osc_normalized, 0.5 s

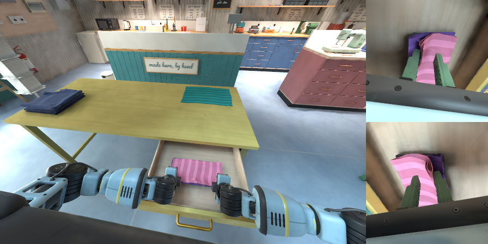R 442 -126 728, 61 2 -79, -79 1 -61, 26. L 442 99 729, 62 -1 -79, 79 2 61, 26. Base. Head 9 43. Camera 170 12 1369, 72 11 -68, 15 -99 0

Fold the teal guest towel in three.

[-0.016, 0.001, 0.020, -0.001, 0.014, 0.001, 0.52, -0.018, 0.000, 0.018, -0.005, 0.023, 0.003, 0.52, 0.000, 0.000, 0.000, 0.000, 0.000]
